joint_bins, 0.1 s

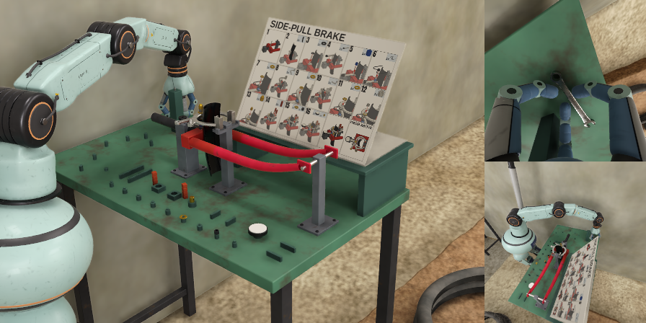R joints -7 66 36 -1 69 78, 668 86 5, -1 0 -100, 33 -94 0, 24, tips 0 -21 132, 17 10 133, -17 10 133. Torso joints 245. Base. Camera -977 -1106 826, 78 46 -43, 50 -87 -3

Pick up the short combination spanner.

128 128 129 128 127 128 44 128 128 128 128 128 128 128 128 128 128 128 128 128
